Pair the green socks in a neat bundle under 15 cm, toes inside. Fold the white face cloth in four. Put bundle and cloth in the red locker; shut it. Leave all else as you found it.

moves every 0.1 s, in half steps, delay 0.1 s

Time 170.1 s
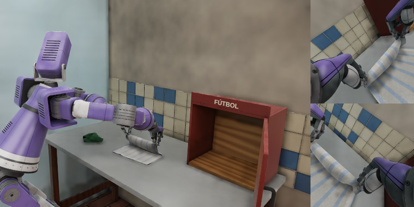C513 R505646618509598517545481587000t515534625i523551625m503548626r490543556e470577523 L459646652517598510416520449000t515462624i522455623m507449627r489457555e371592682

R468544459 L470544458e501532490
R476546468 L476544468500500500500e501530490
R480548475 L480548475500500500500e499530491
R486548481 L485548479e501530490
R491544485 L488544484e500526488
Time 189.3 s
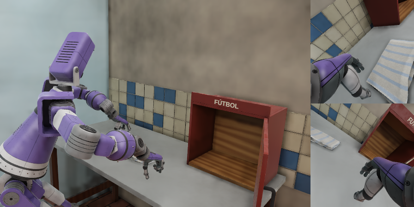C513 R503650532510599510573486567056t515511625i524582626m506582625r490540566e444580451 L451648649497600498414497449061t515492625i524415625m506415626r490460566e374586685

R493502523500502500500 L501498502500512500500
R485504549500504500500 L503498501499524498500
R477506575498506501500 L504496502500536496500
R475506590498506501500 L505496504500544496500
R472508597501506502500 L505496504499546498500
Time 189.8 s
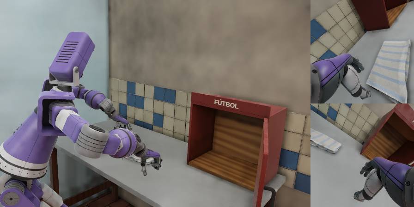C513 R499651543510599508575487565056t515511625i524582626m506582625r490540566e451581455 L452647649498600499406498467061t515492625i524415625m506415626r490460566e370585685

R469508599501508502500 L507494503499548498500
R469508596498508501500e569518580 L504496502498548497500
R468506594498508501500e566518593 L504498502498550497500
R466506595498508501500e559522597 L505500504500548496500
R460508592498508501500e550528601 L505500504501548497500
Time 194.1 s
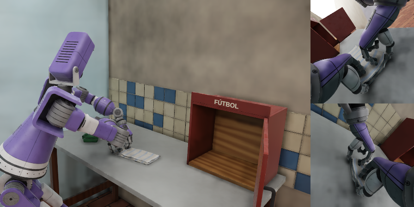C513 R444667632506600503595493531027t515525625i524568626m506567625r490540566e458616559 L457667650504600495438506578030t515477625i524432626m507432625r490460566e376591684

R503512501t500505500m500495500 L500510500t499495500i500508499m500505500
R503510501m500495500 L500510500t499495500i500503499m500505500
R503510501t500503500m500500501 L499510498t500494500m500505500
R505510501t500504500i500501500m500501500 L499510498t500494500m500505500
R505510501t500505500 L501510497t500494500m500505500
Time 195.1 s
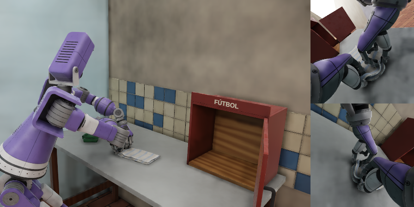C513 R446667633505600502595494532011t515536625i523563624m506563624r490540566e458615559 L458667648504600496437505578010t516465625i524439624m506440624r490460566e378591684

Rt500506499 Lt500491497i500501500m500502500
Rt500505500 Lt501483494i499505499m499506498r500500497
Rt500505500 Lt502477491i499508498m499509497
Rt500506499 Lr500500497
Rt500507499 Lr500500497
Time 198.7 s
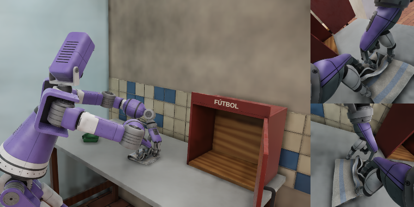C513 R487662607484598513594511532057t515513625i523585626m507584626r490542563e478600518 L500662625482598509439482577091t516505625i524400626m506398626r490459563e428592656

R532492483t500497500i500500499m500501500r500499502 L532492480i500496499
R532486483i500497500 L532486480500500500500
R524472485t500504501m500499500 L523474484
R517462490t500502500 L510458494
R507472496 L472448519500494500500
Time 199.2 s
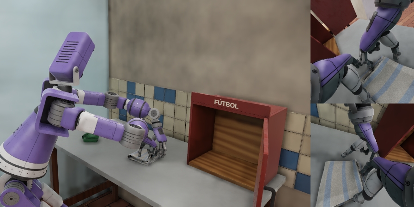C513 R494659604484598513594511532066t515506625i523587625m507587625r490540566e479597514 L507659620482598509439482578096t515513623i524394624m506394625r490460566e433591649

R501488502 L431444540501486497500
R500490512497490499500 L404456561500478496500e399452615
R500484523495478499500 L396468568500474496500
R502480529493472497500 L395480573500468496500
R503482531493472497500 L393488574500464496500
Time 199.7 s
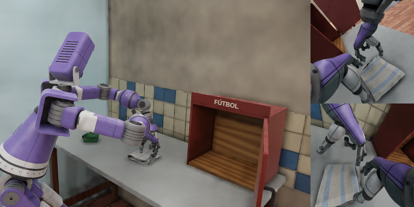C513 R495654605483598510591511539065t515507625i523587625m507586625r490540566e480594515 L491647631484598507429484568096t515513623i524394624m506393625r490460566e416581670

R504484533492472495500 L396492575499464494500
R502488534492472495500 L394492576500464493500e362488546
R500492535493470497500 L395492573501466495500e363490532
R503496536495472496500 L396494568500466496500e363496517
R504502537495472496500 L393496563500466496500
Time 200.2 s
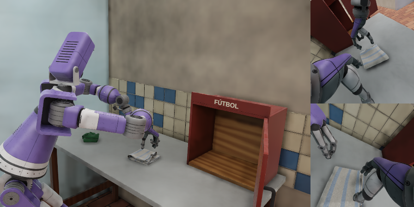C513 R495650613485599500579512561065t515507625i523587625m507586625r490540566e481590523 L464644650489599503410489542096t515513623i524394624m506393625r490460566e380577685

R503506543493472497500 L386496560500466496500
R503512543493472497500 L384498552501468495500
R502514541494472494500 L384500547501470495500
R501514537495476496500 L381500547500468496500
R502508529496482498500 L381500547500468496500e361510430
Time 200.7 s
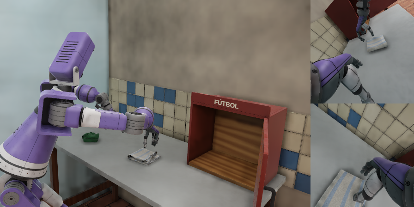C513 R496653625491599490559514579065t515507625i523587625m507586625r490540566e479590537 L432643666495600500401495511096t515513623i524394624m506393625r490460566e334578678

R501504518499488498500 L379502548500468496500
L384502544501470495500
R500502500500500500500 L389508541501470495500
L397516539500472496500e423494411
R500500500 L423536531499480498500e455502441
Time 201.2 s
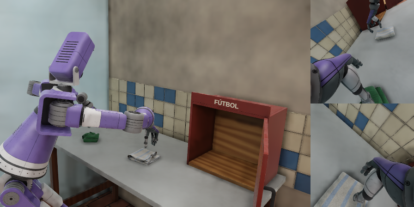C513 R497653628492599488554514583065t515507625i523587625m507586625r490540566e478590539 L405644676500600500401500485096t515513623i524394624m506393625r490460566e310579659

L457554517500490500500e483510475
L484556508
L497546502500498500500
L500526500
L500510500
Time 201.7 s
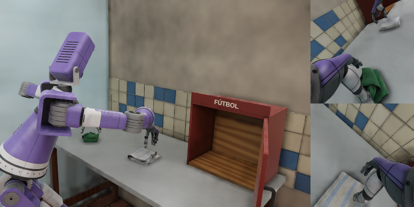C513 R497653628492599488554514583065t515507625i523587625m507586625r490540566e478590539 L393655681502600500403501476096t515513623i524394624m506393625r490460566e304580652

hold
hold
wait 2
L502498499
hold
hold
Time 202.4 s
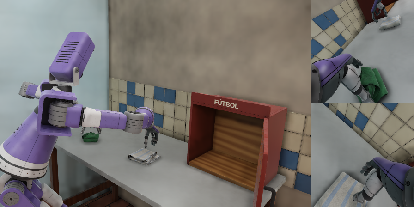C513 R497653628492599488554514583065t515507625i523587625m507586625r490540566e478590539 L393656681502600500403501475096t515513623i524394624m506393625r490460566e305580652

hold
R500522500t500504500i500494500m500495500 L500522500t500493502i500505501m500505500
R500544500 L500544500503500501500e509516511
R500556500t500504500m500495500 L500550500t500493501i500505501m500505500e508522509
R501552502501502497500t500504500i500495500m500495500 L500540500t500495500i500506500m500505500e507518508
R500544500t500504500i500495500m500495500 L499528498m500505500e503510505
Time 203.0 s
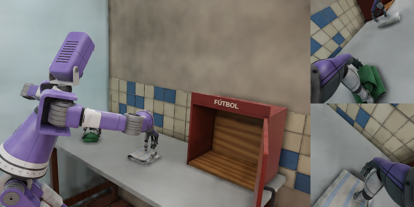C513 R497660628492599488554514583056t515510625i523581625m506582625r490540566e477594540 L394663681501600501403501475092t516506625i524399625m506398625r490460566e306583654

R500530500t500504500i500495500m500495500 L500514500t499497500i500504500m500505500e505508504
R499514498t500504500i500495500m500495500 Lt500496500i500505500m500505500
R497508495i500496500m500495500 L500502500t500495500i500505500m500505500
R496504493t500505500i500496500m500495500 Lt500495500m500505500
R496506493t500505500i500496500m500495500 Lt500495500i500505500m500505500
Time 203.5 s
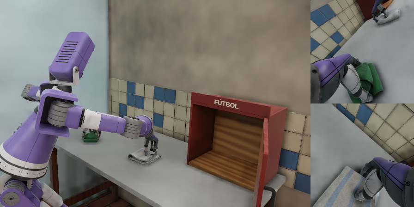C513 R496667627493599488555514583044t515514624i523574625m506573625r490540566e476597540 L393667680501600501403501475077t515500624i524408625m506407625r490460566e307585655

R496506493t500505500i500496500m500495500 Lt500495500i500505500m500505500
R498504492t500505500i500496500m500495500 Lt500495500i500505500m500505500
R498504492t501505500i500496500m500495500 Lt500495500i500505500m500505500
R496506493t500505500i500496500m500494500 Lt500495500i500505500m500505500
R495506491t500505500i500496500m500494500 Lt500495500i500505500m500505500
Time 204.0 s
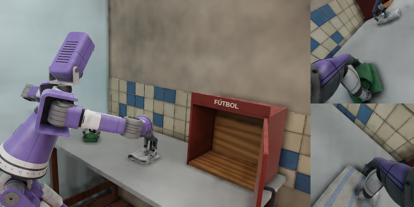C513 R496667626493599488555514583033t515520624i523568625m506567626r490540566e476597539 L393667680501600501403501475066t515495624i524414625m506413625r490460566e307585655

R497506490t500505500i500496500m500494499 Lt500495500i500505500m500505500
R497506490t501505500i500496500m500494499 Lt500495500i500505500m500505500
R498506492t500504500i500495500m500494499 Lt500495500i500505500m500505500
R496508493t500504500i500495500 Lt500495500i500505500m500505500
R495508491t500505500i500495500m500495500 Lt500495500i500505500m500505500
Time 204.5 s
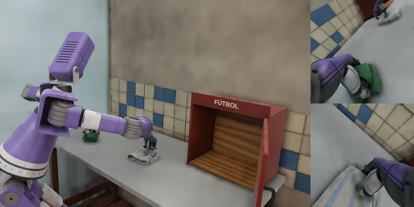C513 R495666625493599488555514583020t515526624i523563625m507560625r490540566e477597537 L393667680501600501403501475053t515489624i524421625m506420625r490460566e307585655

R495508491t500505500i500495500m500495500 Li500505500m500505500
R497508490t500505500i500494500m500495500 Lt500495500i500505500m500505500
R497508490t500505500i500494500m499493499 Li500505500m500505500
R495508489t500506500i500493499m499493499 Lt500495500i500505500m500505500
Rt500501500i500492499m499497499 Lt500495500i500506500m500505500
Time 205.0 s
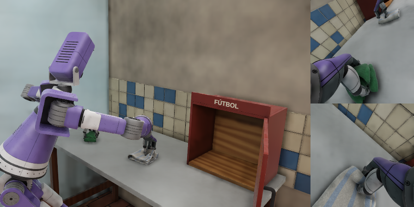C513 R494666624493599489555513583012t515530625i524557626m507556627r490540566e477597536 L393667680501600501403501475041t515484624i524428626m506427625r490460566e307585655

Ri500492498 Lt500495500i500506500m500505500
R498510497 Lt500495500i500506500m500505500
Rt501513497i498495498m500493497r500500499 Lt500495500i500506500m500506500
Rt502522494i497493497m500489495r500500497 Lt500494500i500506500m500506500
Rt503528491i496490495m499487493 Lt500494500i500507500m500506500
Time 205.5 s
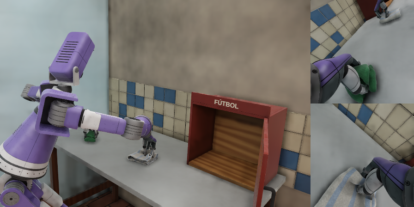C513 R493666623493599489555513583010t515528625i525551626m506554626r490540566e477597535 L393667680501600501403501475029t515479625i524436626m506434626r490460566e307585655

Ri497489495r500500497 Lt500493499i500507499m500506499
Rm498488494r500500497 Lt500493499i500508499m500507499
Lt500493499i499507499m500507499
Rr500500497 Lt500498500i499506500
Rr500501497 Li499507499m500506499
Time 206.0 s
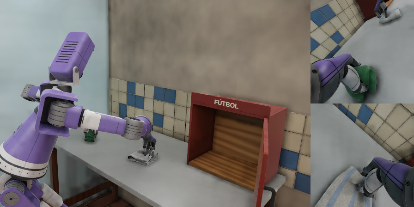C513 R493666623493599488555514583006t515531625i525551625m506553626r490540561e477597535 L393667680501600501403502475018t515475625i524443626m507441626r490460566e307585655

Li500508499m500507499
Rr500501497 Li500508498
Li499503499m499507499
Rr500501498 Lm499508499
hold
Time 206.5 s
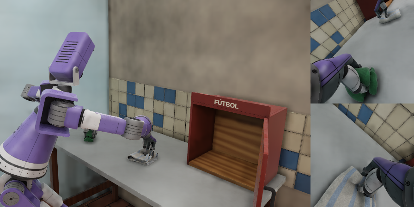C513 R493666623493599488555514583006t515531625i525551625m506552626r490541557e477597535 L393667680501600501403502475016t515479625i525449626m507446627r490460566e307585655

Rr500501499 Lt501485497i498506498m500505497r500500499
Rr500501499 Lt502476494i497511496m499509494r500500497
Lt502470492i496514495m499512493
Lt502472492r500500497
Lr500500497
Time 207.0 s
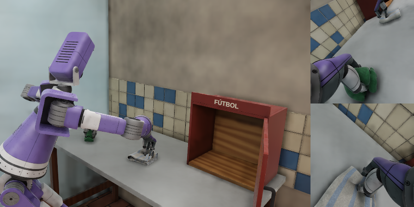C513 R493666623493599488555514583006t515531625i525551625m506552626r490543556e477597535 L393667680501600501403501475012t515476625i524449626m508448626r490460563e307585655

Lt502472492
Li497512495r500500497
Lt502471491i497513495m496511494r500499497
Lt502470491m496512494
Lr500499497
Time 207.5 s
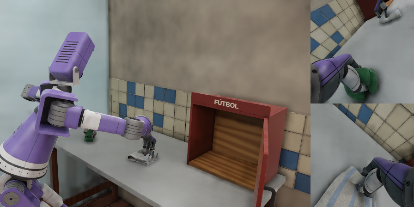C513 R493666623493599488555514583006t515531625i525551625m506552626r490543555e477597535 L393667680501600501403501475011t514476625i526452625m505449626r490459559e307585655

hold
Li494509496r500499498
hold
Lr500499499
Li496511495
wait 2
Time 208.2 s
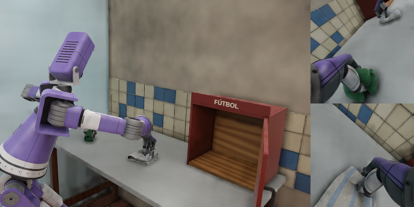C513 R493666623493599488555514583006t515531625i525551625m506552626r490543555e477597535 L393667680501600501403501475011t513477625i524452625m501450626r490457556e307585655

R495490491502500499500 L501472502
R492468486507500496500 L505440501e488476488
R490444480510500494500 L527418498499500498500e495482496
R487426478513500494500 L551410495496500498500e511494514
R484420474515500493500 L583428494496500498500e538504547
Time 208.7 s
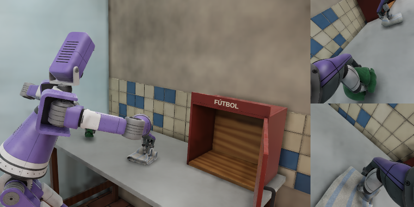C513 R492660621496600492555509583005t515532625i525551625m506552626r490543555e479594530 L395657681502600501403502475011t513476625i525452625m501450626r490457556e306581654

R486422473514502492500 L605452495496498498500e565510573
R488430461510506494500t502525491 L618470494495498496500e586506584
R489434451509508495500m499487493 L620476493495498496500e595500580
R490446434507514496500 L624480488495498496500
R493458423505518497500 L620482481495498496500
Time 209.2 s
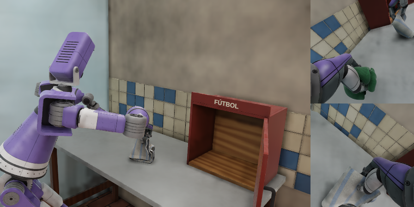C513 R488639610503600504559495581004t514532625i525551625m505553626r490543555e481585511 L425643678504600496404503474011t513476625i525451625m501449626r490457556e329582675

R496474416503522498500 L612484465492498495500
R497486410502524499500 L603484447494498494500
R497494410498524501500 L585488425494498494500
R499496409498526501500 L570492406494498494500
R500496411498526501500 L551494394492498495500e585486514
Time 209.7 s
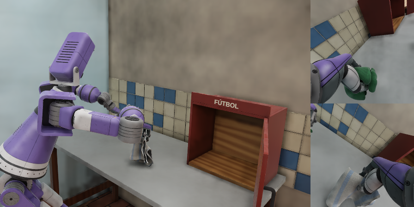C513 R487634590505600506573492568004t514532625i525551625m504552626r490543555e478584495 L450640667508599491404505472011t513476625i525451625m501449626r490457556e352578684

R500498411498526501500 L539494387492498495500e587484508
R499498421498522501500 L530494400494498494500
R499500440498516501500 L522498424495498496500
R499498468498510501500 L512500458
R501500490 L503500486
